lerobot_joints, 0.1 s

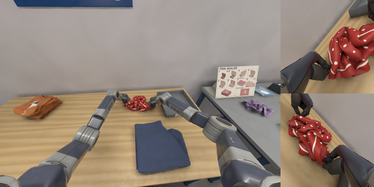R joints 23 65 -84 54 56 -42 16, 677 -111 837, 3 1 -100, 94 34 3, 0, tips 16 39 125, 23 47 125, 6 48 126, -10 43 56, -22 42 51. L joints 7 55 -29 36 30 -49 -11, 722 135 834, 4 -1 -100, -95 31 -4, 0, tips 15 -47 122, 23 -43 123, 6 -46 124, -10 -43 56, -22 -42 51. Torso joints 594. Base. Head 0 40. Camera 119 0 1465, 76 0 -65, 0 -100 0
{"right_j1.pos": 23.2, "right_j2.pos": 65.1, "right_j3.pos": -84.2, "right_j4.pos": 53.5, "right_j5.pos": 56.0, "right_j6.pos": -41.8, "right_j7.pos": 16.4, "right_grip.pos": 0, "right_thumb_x.pos": 15.7, "right_thumb_y.pos": 38.7, "right_thumb_z.pos": 124.5, "right_index_x.pos": 23.4, "right_index_y.pos": 46.7, "right_index_z.pos": 124.5, "right_middle_x.pos": 6.3, "right_middle_y.pos": 48.0, "right_middle_z.pos": 125.9, "right_ring_x.pos": -10.0, "right_ring_y.pos": 43.4, "right_ring_z.pos": 55.7, "right_little_x.pos": -21.8, "right_little_y.pos": 41.9, "right_little_z.pos": 50.7, "left_j1.pos": 6.6, "left_j2.pos": 55.3, "left_j3.pos": -28.6, "left_j4.pos": 36.2, "left_j5.pos": 30.3, "left_j6.pos": -49.2, "left_j7.pos": -11.3, "left_grip.pos": 0, "left_thumb_x.pos": 14.5, "left_thumb_y.pos": -46.9, "left_thumb_z.pos": 121.7, "left_index_x.pos": 22.7, "left_index_y.pos": -42.8, "left_index_z.pos": 123.0, "left_middle_x.pos": 5.8, "left_middle_y.pos": -46.5, "left_middle_z.pos": 123.5, "left_ring_x.pos": -9.8, "left_ring_y.pos": -42.8, "left_ring_z.pos": 55.6, "left_little_x.pos": -21.8, "left_little_y.pos": -41.8, "left_little_z.pos": 50.9, "t1.pos": 594.2, "forward.pos": 0.0, "left.pos": 0.0, "turn_left.pos": 0.0, "pan.pos": -0.1, "tilt.pos": 40.1}

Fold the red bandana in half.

{"right_j1.pos": 25.1, "right_j2.pos": 65.8, "right_j3.pos": -83.7, "right_j4.pos": 57.3, "right_j5.pos": 54.2, "right_j6.pos": -43.2, "right_j7.pos": 18.8, "right_grip.pos": 0, "right_thumb_x.pos": 21.1, "right_thumb_y.pos": 79.5, "right_thumb_z.pos": 100.2, "right_index_x.pos": 16.6, "right_index_y.pos": 27.9, "right_index_z.pos": 114.0, "right_middle_x.pos": 3.3, "right_middle_y.pos": 26.7, "right_middle_z.pos": 111.2, "right_ring_x.pos": -10.1, "right_ring_y.pos": 43.7, "right_ring_z.pos": 55.6, "right_little_x.pos": -21.4, "right_little_y.pos": 41.9, "right_little_z.pos": 50.7, "left_j1.pos": 8.3, "left_j2.pos": 54.5, "left_j3.pos": -28.7, "left_j4.pos": 41.3, "left_j5.pos": 29.4, "left_j6.pos": -52.6, "left_j7.pos": -10.3, "left_grip.pos": 0, "left_thumb_x.pos": 20.1, "left_thumb_y.pos": -77.9, "left_thumb_z.pos": 102.1, "left_index_x.pos": 16.4, "left_index_y.pos": -28.6, "left_index_z.pos": 114.9, "left_middle_x.pos": 3.8, "left_middle_y.pos": -31.0, "left_middle_z.pos": 113.5, "left_ring_x.pos": -9.9, "left_ring_y.pos": -42.8, "left_ring_z.pos": 55.5, "left_little_x.pos": -21.1, "left_little_y.pos": -40.9, "left_little_z.pos": 51.5, "t1.pos": 594.2, "forward.pos": 0.0, "left.pos": 0.0, "turn_left.pos": 0.0, "pan.pos": -0.1, "tilt.pos": 40.2}
